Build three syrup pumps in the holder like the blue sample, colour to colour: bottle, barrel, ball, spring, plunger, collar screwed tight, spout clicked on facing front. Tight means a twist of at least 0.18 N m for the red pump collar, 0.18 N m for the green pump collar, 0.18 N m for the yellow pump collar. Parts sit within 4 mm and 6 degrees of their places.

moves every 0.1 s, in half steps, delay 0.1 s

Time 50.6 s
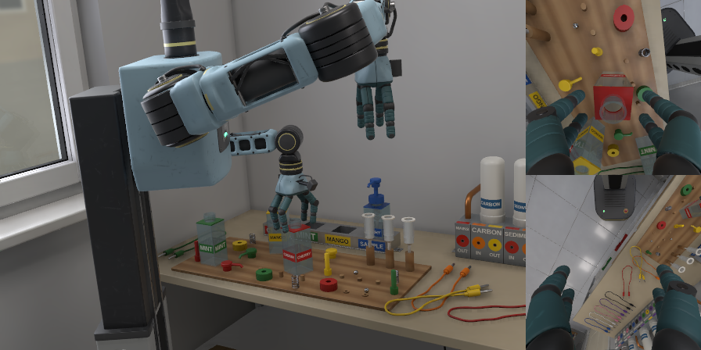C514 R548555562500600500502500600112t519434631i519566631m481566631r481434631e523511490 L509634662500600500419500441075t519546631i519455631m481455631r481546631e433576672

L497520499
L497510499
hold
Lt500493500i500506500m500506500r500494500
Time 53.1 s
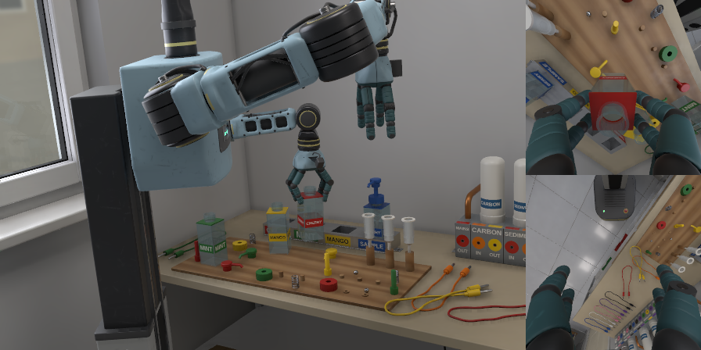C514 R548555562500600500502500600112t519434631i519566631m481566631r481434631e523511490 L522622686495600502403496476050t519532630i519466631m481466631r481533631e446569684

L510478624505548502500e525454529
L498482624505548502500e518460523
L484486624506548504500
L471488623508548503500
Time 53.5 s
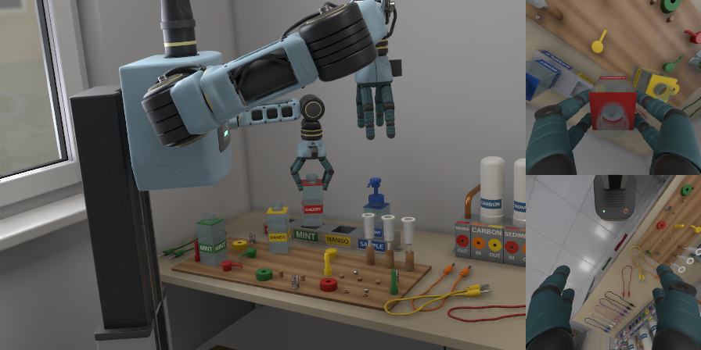C514 R548555562500600500502500600112t519434631i519566631m481566631r481434631e523511490 L524618706494600505400494503050t519532630i519466631m481466631r481533631e451562688

L457492620508550503500
L444496614508550503500
L433500610508548503500
L424506603508548503500
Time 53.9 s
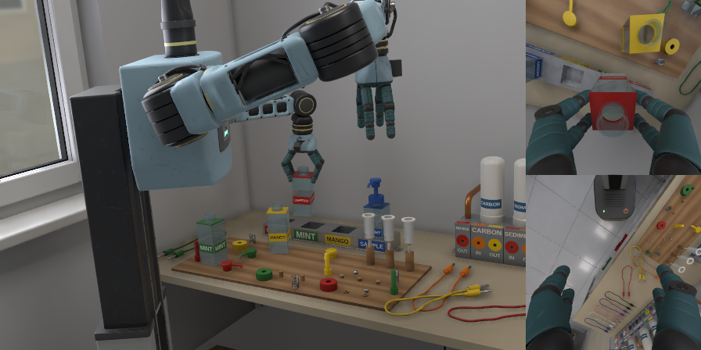C514 R548555562500600500502500600112t519434631i519566631m481566631r481434631e523511490 L518617725495599509405493529050t519532630i519466631m481466631r481533631e450559690

L417516597510548502500
L417526587509546501500
L435540562507536501500
L457546537505522502500
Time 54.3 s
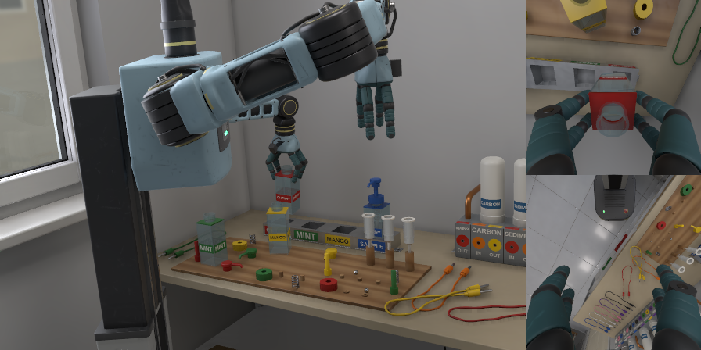C514 R548555562500600500502500600112t519434631i519566631m481566631r481434631e523511490 L506620741498599513416491553050t519532630i519466631m481466631r481533631e446559688

L478538516
L489522505503504501500
hold
hold
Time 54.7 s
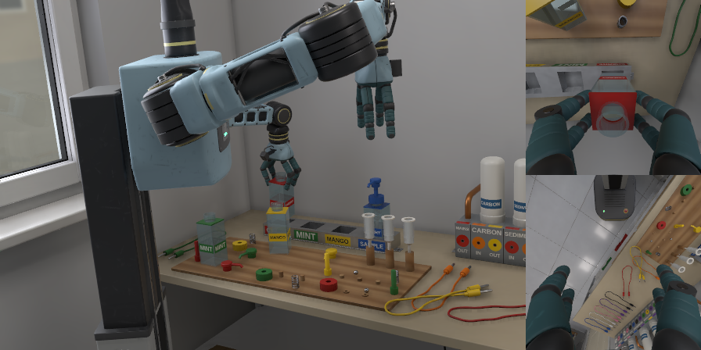C514 R548555562500600500502500600112t519434631i519566631m481566631r481434631e523511490 L503626744498599515420489558050t519532630i519466631m481466631r481533631e445560688

hold
hold
L497504499502500499500
L497510499
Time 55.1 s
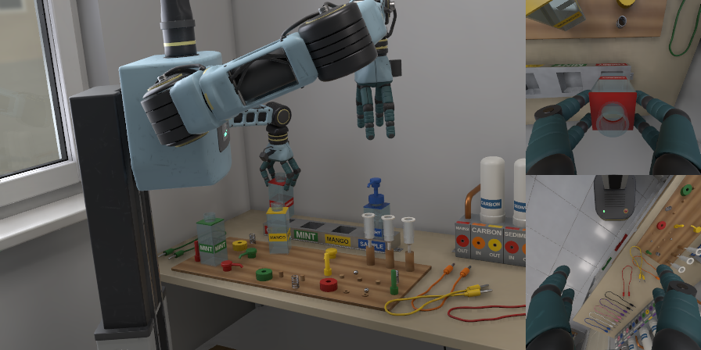C514 R548555562500600500502500600112t519434631i519566631m481566631r481434631e523511490 L502626744498599515420489558050t519532630i519466631m481466631r481533631e445560688

L497514499
L497514499e503496503
L497510493
L498506490
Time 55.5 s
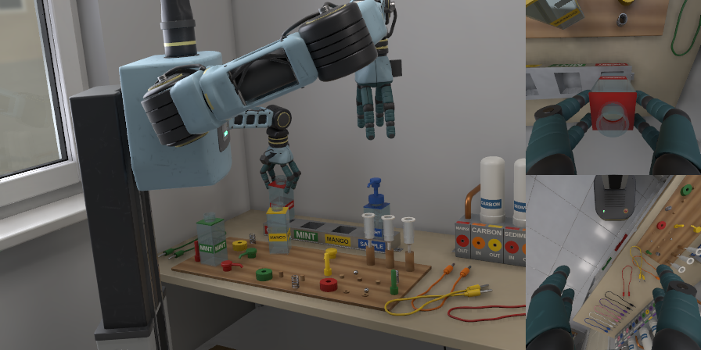C514 R548555562500600500502500600112t519434631i519566631m481566631r481434631e523511490 L502629744498599516420489558050t519532630i519466631m481466631r481533631e445560687

L500506494495502498500
L497510503490502498500
L495514515483500496500
L494514522479500496500
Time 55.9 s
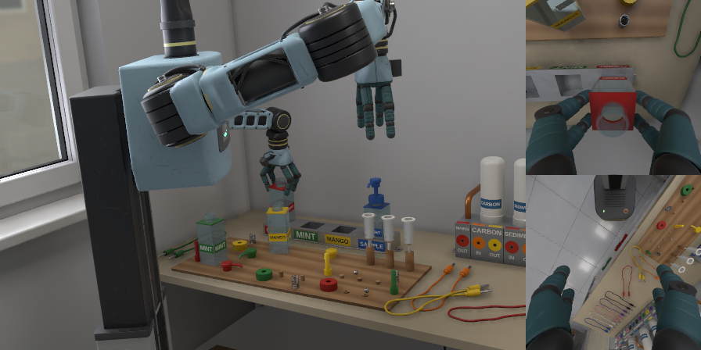C514 R548555562500600500502500600112t519434631i519566631m481566631r481434631e523511490 L502630744499599513420491559050t519532630i519466631m481466631r481533631e445560688

L495514524479500496500
L494510522483500496500
L495504513490500498500
hold
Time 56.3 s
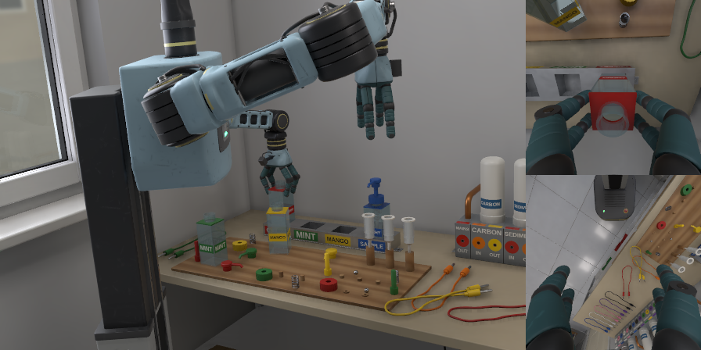C514 R548555562500600500502500600112t519434631i519566631m481566631r481434631e523511490 L502633748501600502420499560050t519532630i519466631m481466631r481533631e452560690

hold
L497496499500500500500
hold
hold
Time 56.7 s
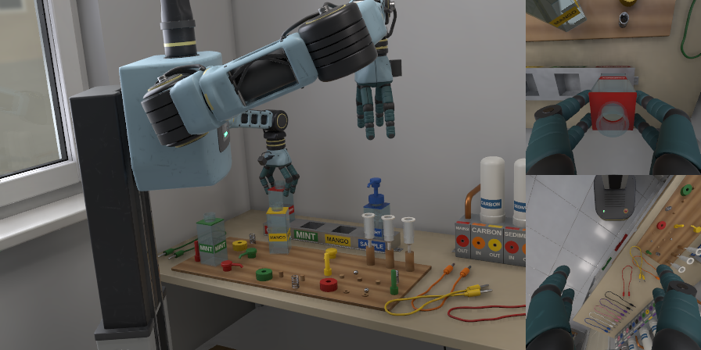C514 R548555562500600500502500600112t519434631i519566631m481566631r481434631e523511490 L502633749501600501420500560050t519532630i519466631m481466631r481533631e454560690

hold
L497514497
L497528497
L497532497
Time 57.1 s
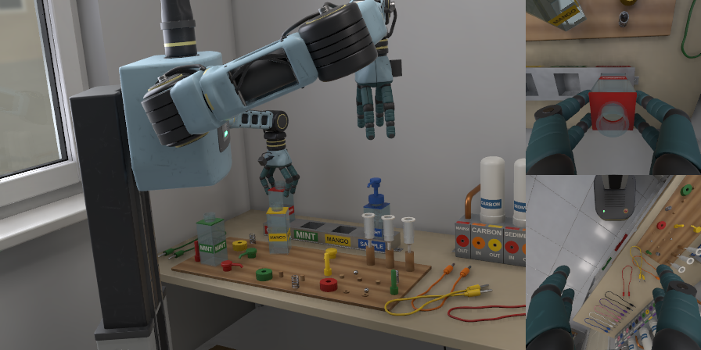C514 R548555562500600500502500600112t519434631i519566631m481566631r481434631e523511490 L502634749501600501420500560050t519532630i519466631m481466631r481533631e455560690

L498526496t500489499i500519496m500519496r500483497
Lt500496499i500507499m500507499r500494499
Lt500501500i500499500m500499500r500501500
Lt500503500i500497500m500497500r500503500
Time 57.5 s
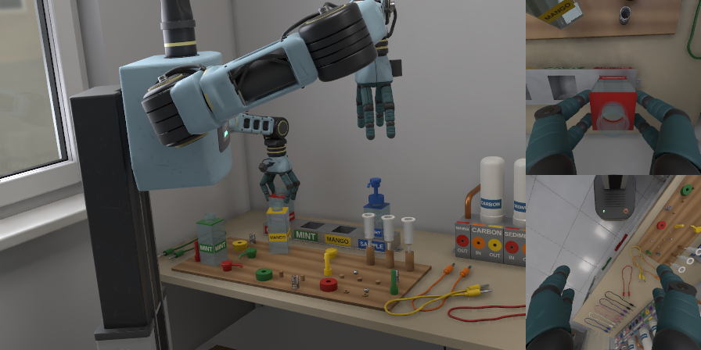C514 R548555562500600500502500600112t519434631i519566631m481566631r481434631e523511490 L502639749501600501420500560051t519533630i519466631m481466631r481534631e457561690

Lt500505500i500495500m500495500r500505500
Lt500512500i500488500m500488500r500512500
Li500490500m500490500r500510500
Lt500507500i500494500m500494500r500507500
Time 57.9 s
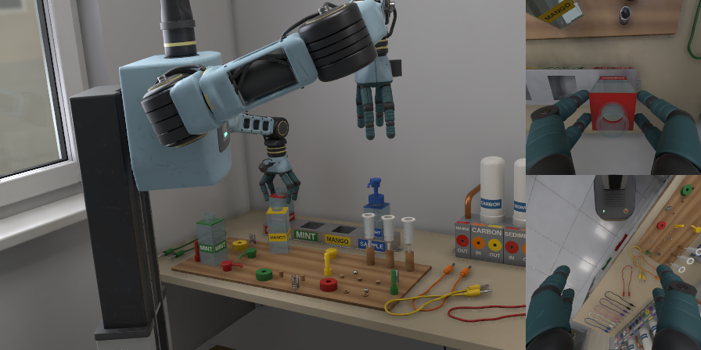C514 R548555562500600500502500600112t519434631i519566631m481566631r481434631e523511490 L502639749501600501420500560067t519541631i519458631m481459631r481541631e457561690

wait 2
L497492497
L497468499
L495440493i500499500m500499500r500501500
L481424475
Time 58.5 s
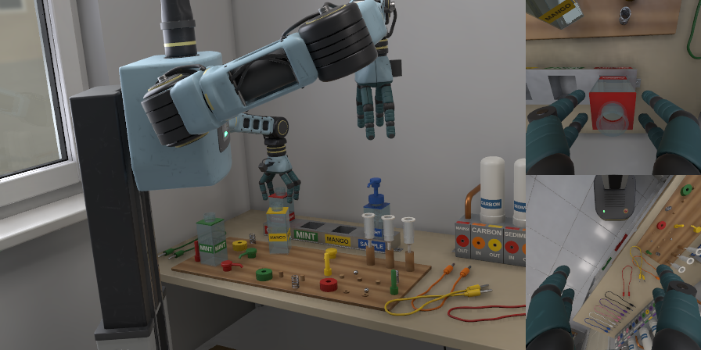C514 R548555562500600500502500600112t519434631i519566631m481566631r481434631e523511490 L502638749501600501420500560075t519545631i519455631m481455631r481545631e456561690

L462422451
L439434426e394512464
L422450411498500501500e392540439
L412466402e396552422
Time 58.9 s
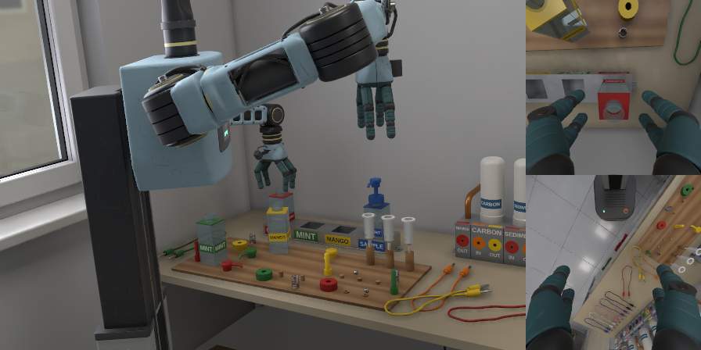C514 R548555562500600500502500600112t519434631i519566631m481566631r481434631e523511490 L498626743501600501420500560075t519545631i519454631m481454631r481545631e444560687

L408478398e401548413
L407488396e409544406
L406494394499500503500e417540398
L406498394e421530392
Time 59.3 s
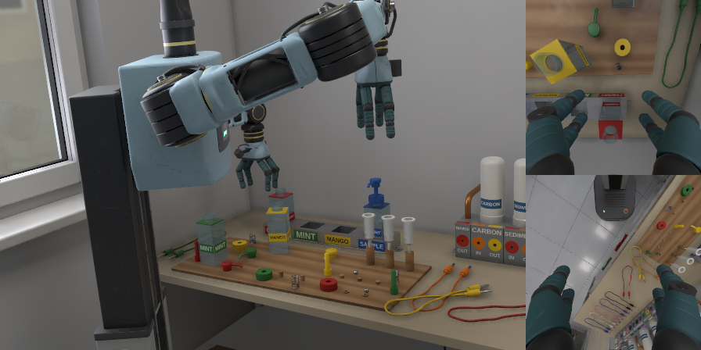C514 R548555562500600500502500600112t519434631i519566631m481566631r481434631e523511490 L484622727501600501420500560075t519545631i519454631m481454631r481546631e427567674

L406502394498502501500e430528384
L406504394e440524376
L407506396e446516371
L410510397e460518363
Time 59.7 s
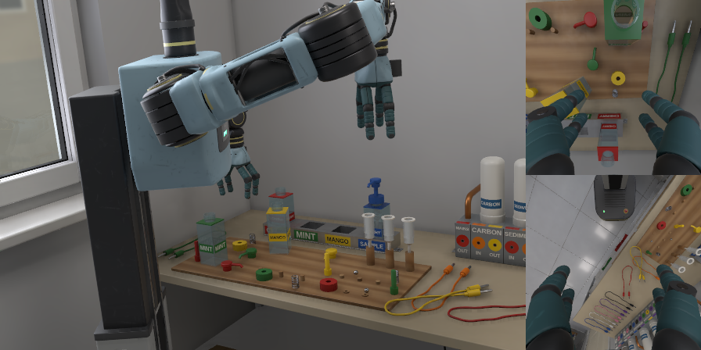C514 R548555562500600500502500600112t519434631i519566631m481566631r481434631e523511490 L469622711501600501420500560075t519545631i519454631m481454631r481546631e415572656

L414512402e468508366
L425512414e478500384
L441508431e487498406
L463506457e497500441
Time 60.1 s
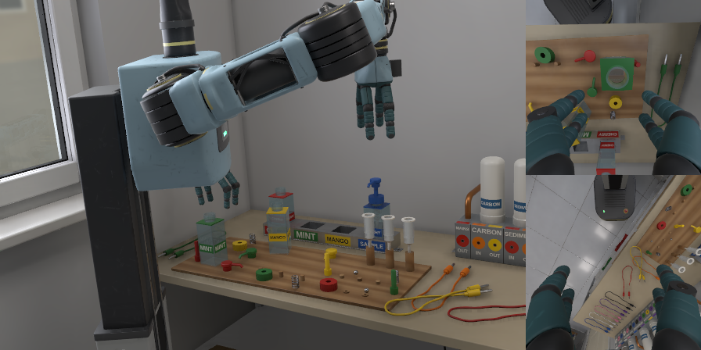C514 R548555562500600500502500600112t519434631i519566631m481566631r481434631e524511490 L456624696501600501420500561075t519545631i519454631m481454631r481546631e409574635

hold
L492502490
hold
hold
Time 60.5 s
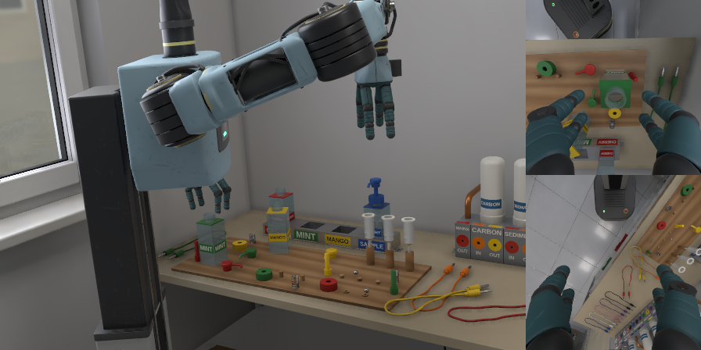C514 R548555562500600500502500600112t519434631i519566631m481566631r481434631e524511490 L451624691501600501420500560075t519545631i519454631m481454631r481546631e408574627

hold
L496522500
L494546502501498502500
L494560502
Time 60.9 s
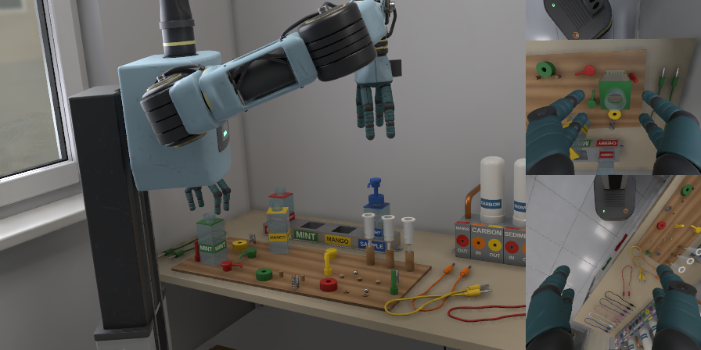C514 R548555562500600500502500600112t519434631i519566631m481566631r481434631e524511490 L451626691500600500420500560075t519545631i519454631m481454631r481546631e408574627

L496560502501496502500
L497550499500498500500
L498538496
L497522497
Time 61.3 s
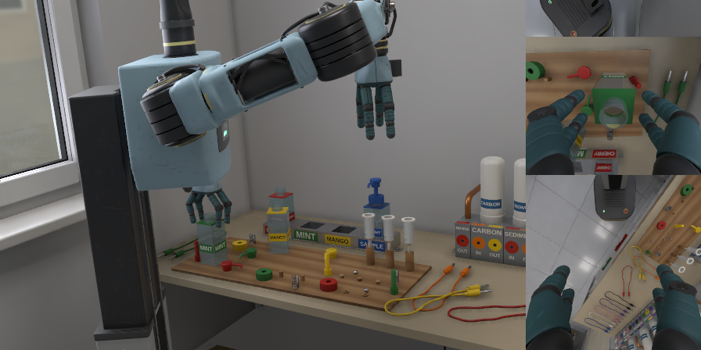C514 R548555562500600500502500600112t519434631i519566631m481566631r481434631e524511490 L450635691500600500419500559075t519545631i519454631m481454631r481546631e410576626

hold
hold
Lt500493501i500506500m500505500r500494500
L500500500t500487501i500512500m500511500r500488500
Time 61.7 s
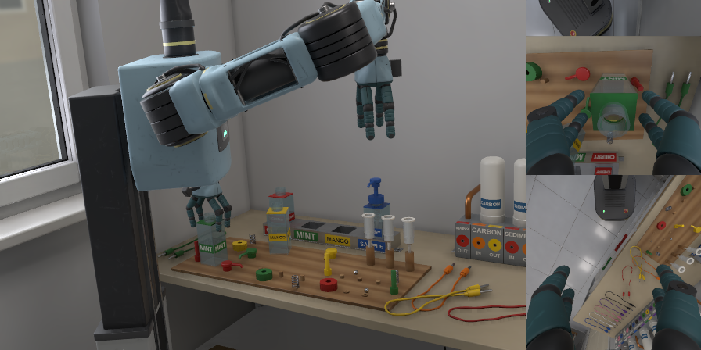C514 R548555562500600500502500600112t519434631i519566631m481566631r481434631e524511490 L450637691500600500419500559075t519545631i519454631m481454631r481546631e410576626

Lt500487500m500512500r500488500
Lt500488500i500512500m500511500r500488500
Lt500495500i500511500m500511500r500490500
Lt500499500i500501500m500501500r500499500
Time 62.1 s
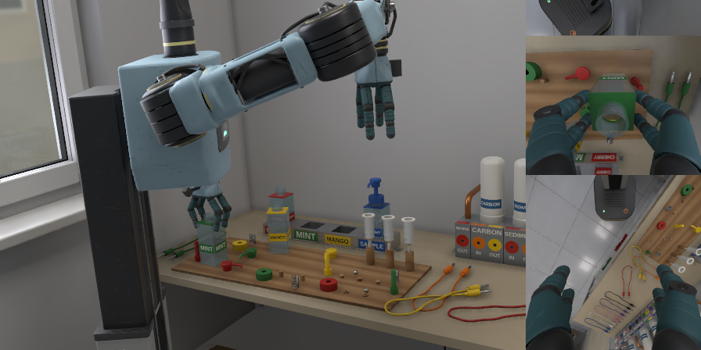C514 R548555562500600500502500600112t519434631i519566631m481566631r481434631e524511490 L450638691500600500419500559052t519533631i519464632m481465631r481534631e410577626

Lt500493498i500510498m500510498r500490498
Lt500486497i500520496m500519496r500480496
Lt500482495i500527493m500526493r500473493
Lt500483496m500526493r500475493
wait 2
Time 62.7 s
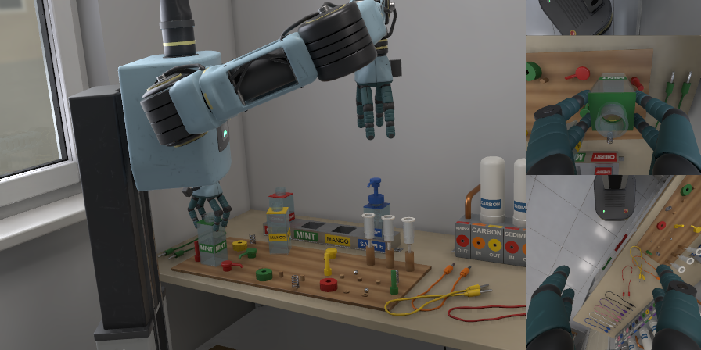C514 R548555562500600500502500600112t519434631i519566631m481566631r481434631e524511490 L450638691500600500420500559050t519531631i519465631m481466631r481532631e410577626

L498466496
L507432495e491490504
L529404486503500501500e493492509
L555394475504500500500
L578394470504500500500
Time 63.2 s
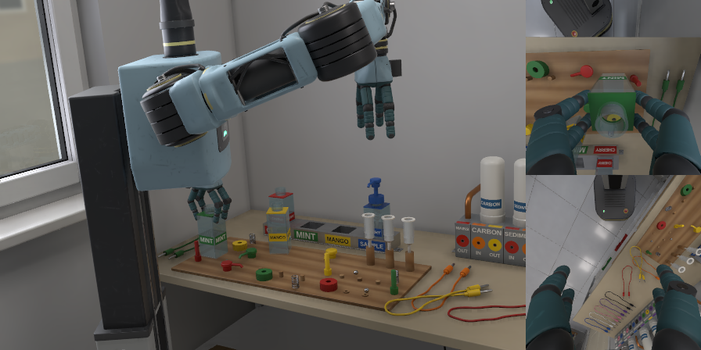C514 R548555562500600500502500600112t519434631i519566631m481566631r481434631e524511490 L452630691500600501419499559050t519531631i519465631m481466631r481532631e409575626

L592396471504500500500
L601402478504502500500
L607404486504502500500e529506618
L610410500504500500500e530480650
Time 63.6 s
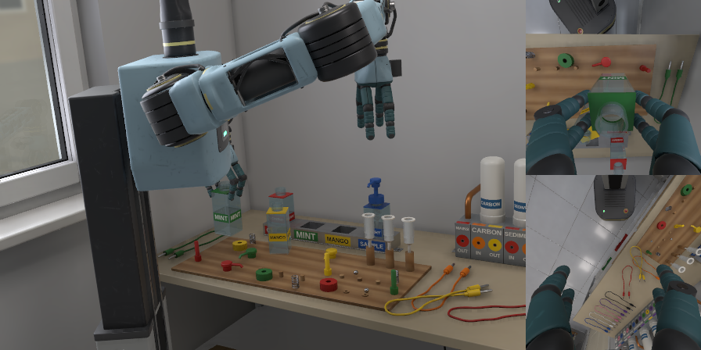C514 R548555562500600500502500600112t519434631i519566631m481566631r481434631e524511490 L465613686499600504420497559050t519531631i519465631m481466631r481532631e411577634

L613416512504500500500e538456670
L616426528504500500500e555440674
L617438542504502498500e573438660
L616456560504502498500e587446637
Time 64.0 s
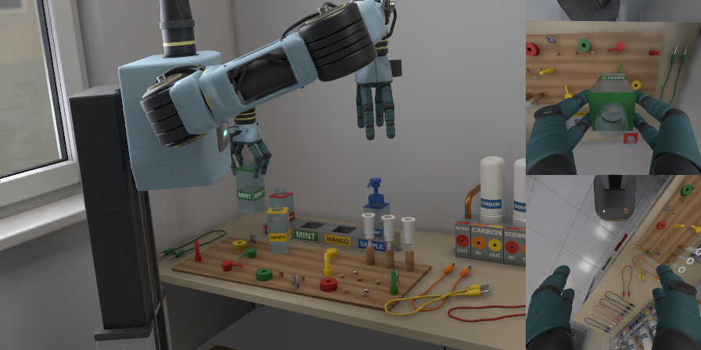C514 R548555562500600500502500600112t519434631i519566631m481566631r481434631e524511490 L483600688498600507420495559050t519531631i519465631m481466631r481532631e417572659

L614474576506502498500
L606498588506500498500
L596518596508500499500
L586542598
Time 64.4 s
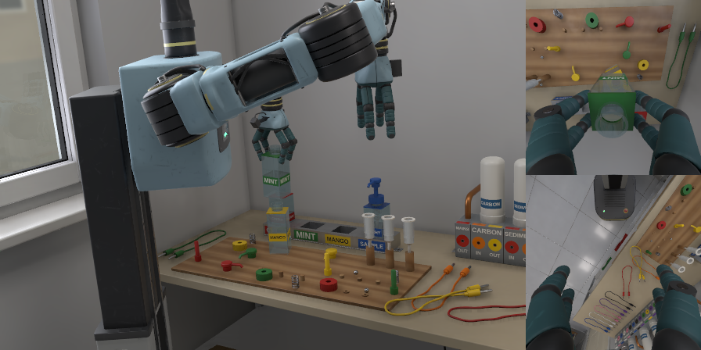C514 R548555562500600500502500600112t519434631i519566631m481566631r481434631e523511490 L502595699498600508420494560050t519531631i519465631m481466631r481532631e431565679

L576560599508500499500
L567578593508500499500
L560590588508502499500
L554600577508502499500
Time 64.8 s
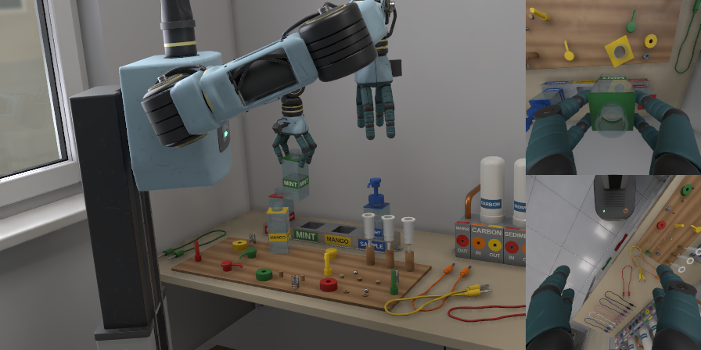C514 R548555562500600500502500600112t519434631i519566631m481566631r481434631e523511490 L515604715498599510420492560050t519531631i519465631m481466631r481532631e443560687

L545602568507502497500
L532592552507500497500
L519576535
L508550518506500498500
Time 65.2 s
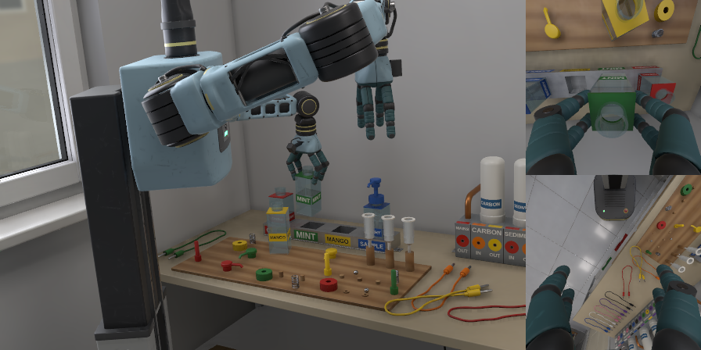C514 R548555562500600500502500600112t519434631i519566631m481566631r481434631e523511490 L523620726498599513421490560050t519531631i519465631m481466631r481532631e453557691

hold
hold
hold
hold
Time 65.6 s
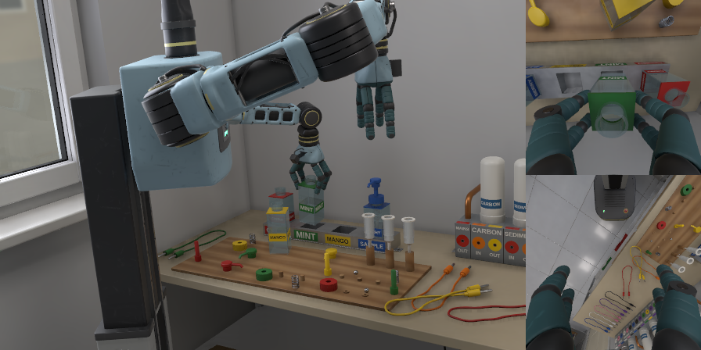C514 R548555562500600500502500600112t519434631i519566631m481566631r481434631e523511490 L525626729498599515421490560050t519531631i519465631m481466631r481532631e456557691

L499504498
L499508498
L499512498
L497514499
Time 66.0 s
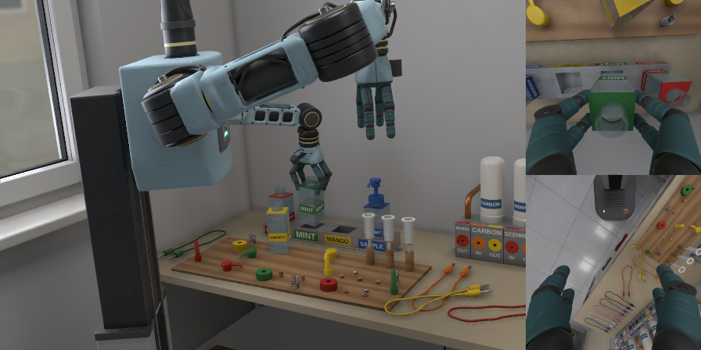C514 R548555562500600500502500600112t519434631i519566631m481566631r481434631e523511490 L525627729499599515421490560050t519531631i519465631m481466631r481532631e456557691

L499510492
L499506487499498498500
L500504494495498498500
L495508504490500498500
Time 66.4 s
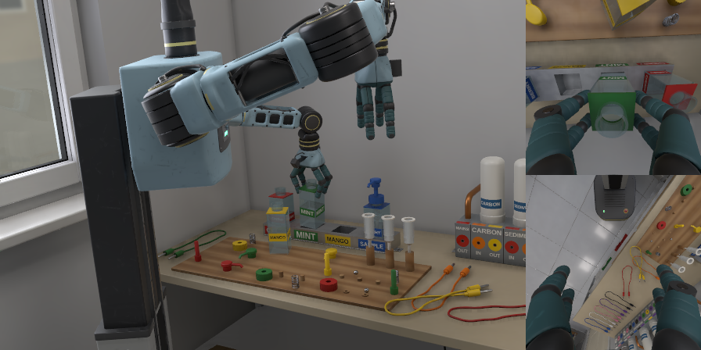C514 R548555562500600500502500600112t519434631i519566631m481566631r481434631e523511490 L525629728499599515421490560050t519531631i519465631m481466631r481532631e456558691

L494512516484500498500
L494516522479500496500
L495514524479500496500
L494512522483500496500
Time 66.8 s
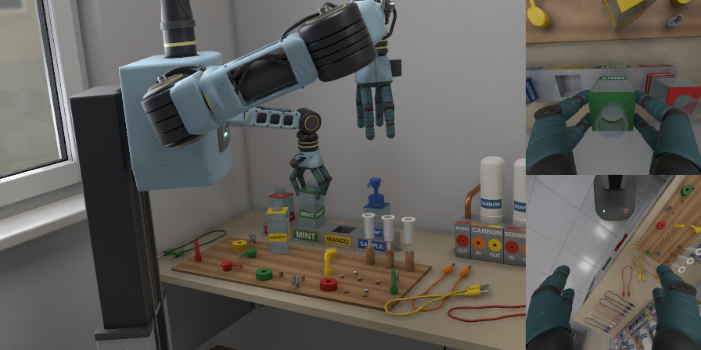C514 R548555562500600500502500600112t519434631i519566631m481566631r481434631e523511490 L524632730500600508420495560050t519531631i519465631m481466631r481532631e458558691

L495506513490500498500
L496500506495500498500
hold
hold
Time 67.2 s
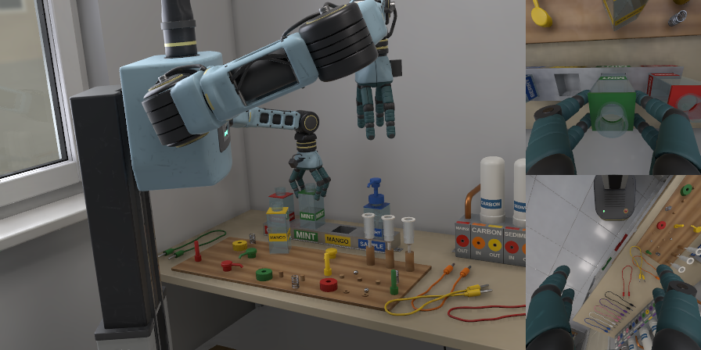C514 R548555562500600500502500600112t519434631i519566631m481566631r481434631e523511490 L524634733501600500420501560050t519531631i519465631m481466631r481532631e462559691

hold
hold
L497514497
L497530497
L497532497
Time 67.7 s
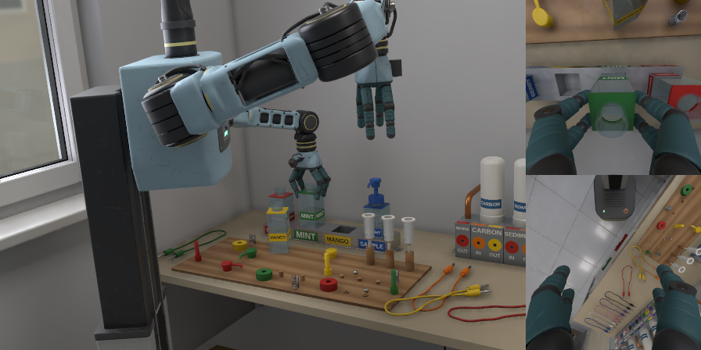C514 R548555562500600500502500600112t519434631i519566631m481566631r481434631e523511490 L524634733501600500420501560050t519531631i519465631m481466631r481532631e462559691

L498526496t500488498i500520496m500520496r500482496
Lt500496499i500507499m500507499r500494499
Lt500501500i500499500m500499500r500501500
Lt500503500i500497500m500497500r500503500
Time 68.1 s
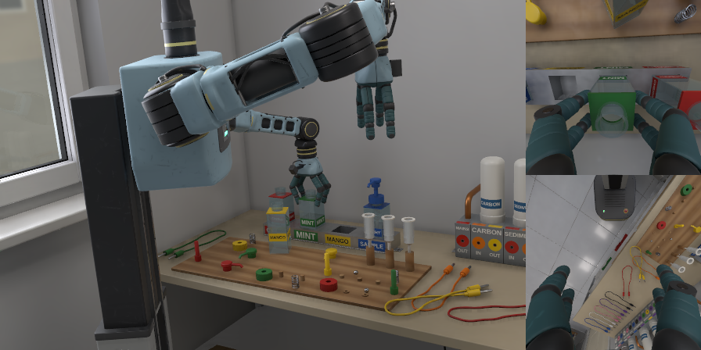C514 R548555562500600500502500600112t519434631i519566631m481566631r481434631e523511490 L524639733501600499420501560051t519532631i519465631m481466631r481533631e463561690

Lt500505500i500495500m500495500r500505500
Lt500513500i500488500m500488500r500513500
Li500490500m500490500r500511500
L497498499t500508500i500495500m500494500r500507500
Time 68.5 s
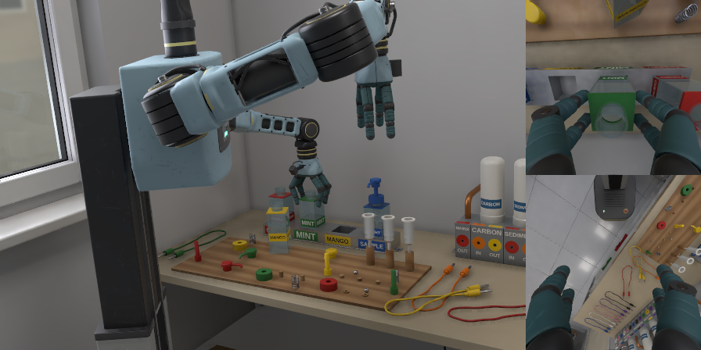C514 R548555562500600500502500600112t519434631i519566631m481566631r481434631e523511490 L524639733501600500420501560062t519538631i519460631m481461631r481538631e464561690

Lt500502500
hold
L497492497
L497468497
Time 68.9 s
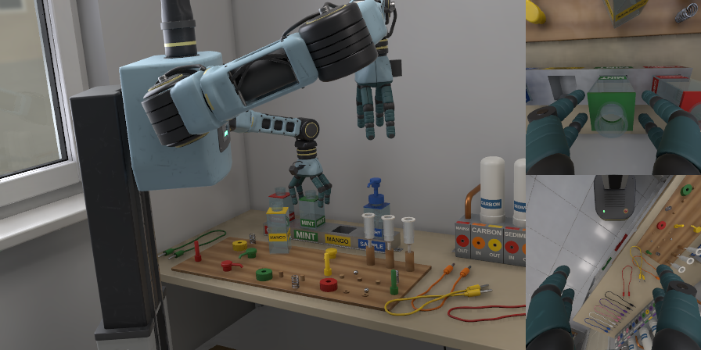C514 R548555562500600500502500600112t519434631i519566631m481566631r481434631e523511490 L524639733501600500420501560075t519545631i519454631m481454631r481545631e464561690

L495440493500498500500t500501500r500501500
L484422478500490500500
L469420457500480500500
L449432435501470502500
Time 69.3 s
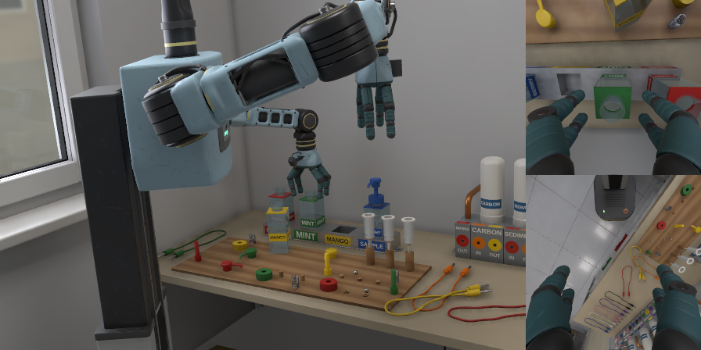C514 R548555562500600500502500600112t519434631i519566631m481566631r481434631e523511490 L523631731502600500419501558075t519546631i519454631m481454631r481545631e460558691

L434446419499462503500
L422464411499458503500
L418480406499454503500
L416496407501454502500
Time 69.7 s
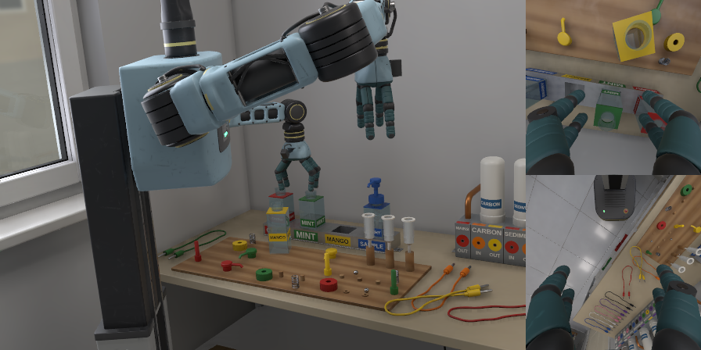C514 R548555562500600500502500600112t519434631i519566631m481566631r481434631e523511490 L514623719501600500409501541076t519546631i519454631m481454631r481545631e446561687

L419506410501456502500e419540434
L431512423499462503500e437546433
L446512438498470501500e457540442
L466510460498480501500
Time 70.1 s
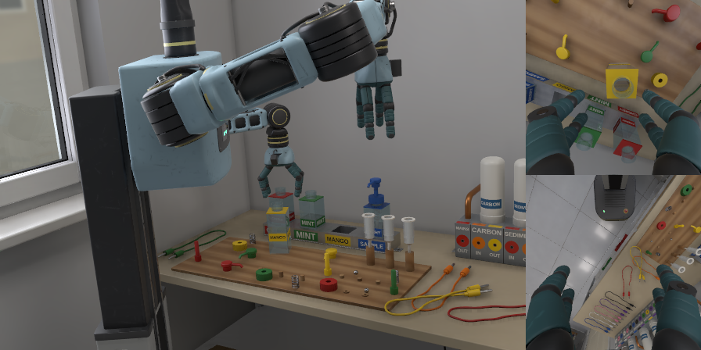C514 R548555562500600500502500600112t519434631i519566631m481566631r481434631e523511490 L502623706500600501402500519076t519546631i519454631m481454631r481545631e431567677

L482506477498490501500
hold
hold
hold
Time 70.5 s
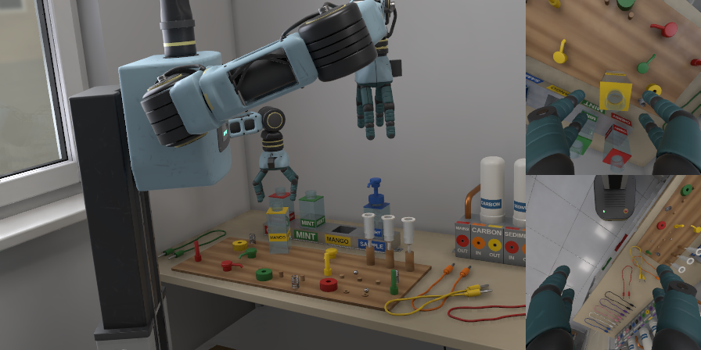C514 R548555562500600500502500600112t519434631i519566631m481566631r481434631e523511490 L499625702500600500401500513076t519546631i519454631m481454631r481545631e428570673

hold
L494522502500506500500
L494544507500510500500
L494560507500510500500
L497560503500510500500
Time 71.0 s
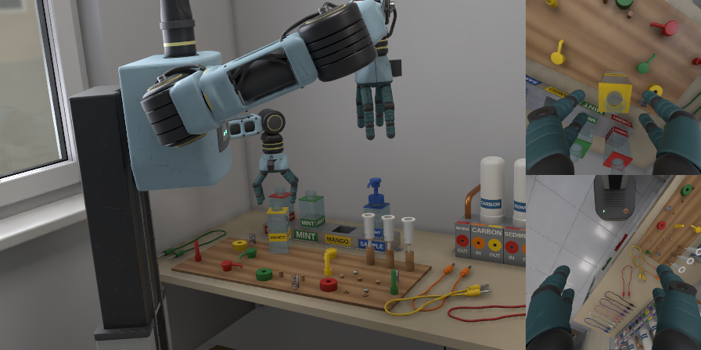C514 R548555562500600500502500600112t519434631i519566631m481566631r481434631e523511490 L498627703500600500401500515076t519546631i519454631m481454631r481545631e428571672

L498548501
L497536499
L497520497
L497510497
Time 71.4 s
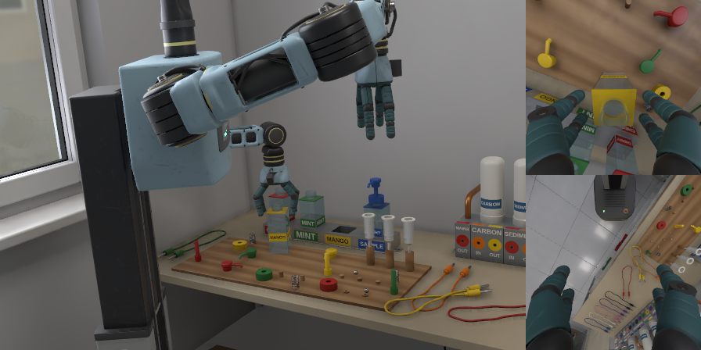C514 R548555562500600500502500600112t519434631i519566631m481566631r481434631e523511490 L498636703500600500402500519076t519546631i519454631m481454631r481545631e429572672

hold
Lt500493500i500505500m500505500r500494500
Lt500487500i500511500m500511500r500488500
Lt500487500i500511500m500511500r500488500
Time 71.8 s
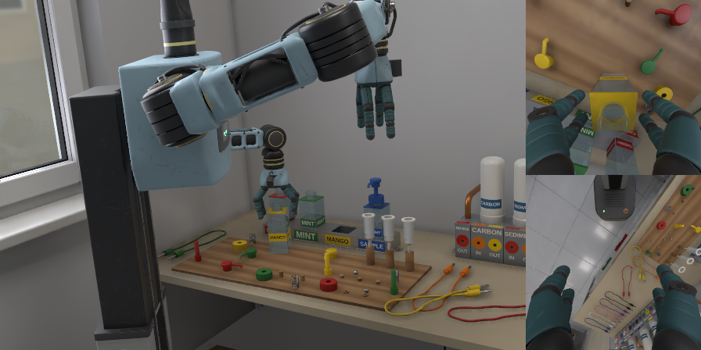C514 R548555562500600500502500600112t519434631i519566631m481566631r481434631e523511490 L498638703500600500402500519074t519545631i519455631m481455631r481545631e429572672

Lt500488500i500511500m500511500r500488500
Lt500495500i500511500m500511500r500494500
Lt500499500i500501500m500501500r500499500
Lt500494499i500510498m500510498r500490498
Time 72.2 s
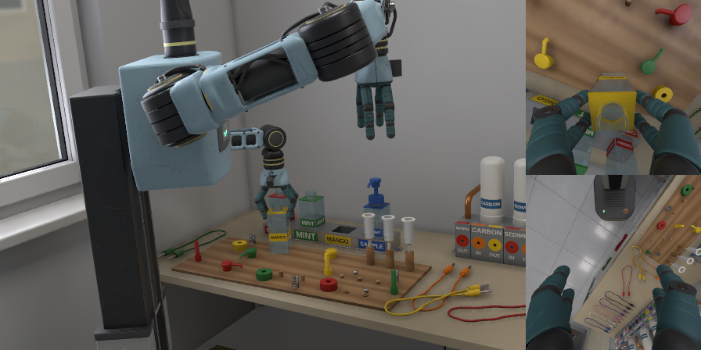C514 R548555562500600500502500600112t519434631i519566631m481566631r481434631e523511490 L498638703500600500402500519052t519533631i519464632m481465632r481534631e429572672

Lt500487498i500519496m500518496r500480496
Lt500482496i500526493m500526493r500473493
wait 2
L501462497502502499500
L510428498501506497500
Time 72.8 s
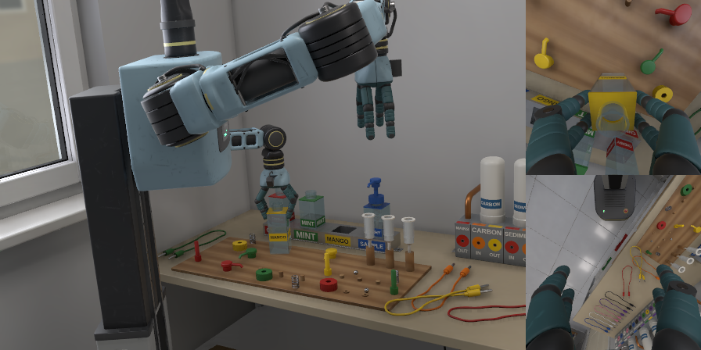C514 R548555562500600500502500600112t519434631i519566631m481566631r481434631e523511490 L498638703500600500402500519050t519532631i519466631m481466631r481533631e429572672

L540406498502516495500
L575406499503526492500
L608422505505532491500
L628440512504536490500
